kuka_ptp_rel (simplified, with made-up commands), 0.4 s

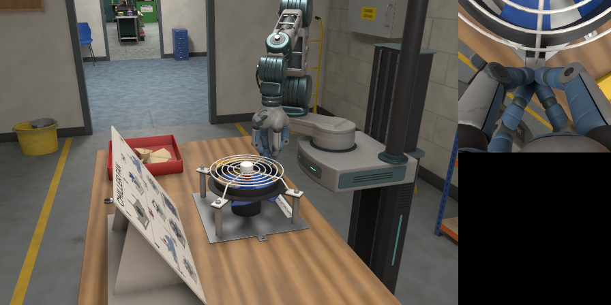R joints 54 -108 -2 128 0 54 140, 324 91 121, 0 0 -100, 6 -100 0, 6, tips 0 -12 158, 12 0 158, 0 13 158, -13 0 158. Torso joints 598. Base. Camera 723 1159 597, -23 -90 -38, -97 25 -1

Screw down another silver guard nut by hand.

PTP_REL {A1 0.91, A2 -0.82, A3 0.55, A4 -0.57, A5 0.10, A6 -0.02, A7 20.08}
GRIP(0.0)
SET_thumb({thumb_x 0.0, thumb_y 0.8, thumb_z -1.2})
SET_middle({middle_x 0.0, middle_y -1.4, middle_z -0.9})
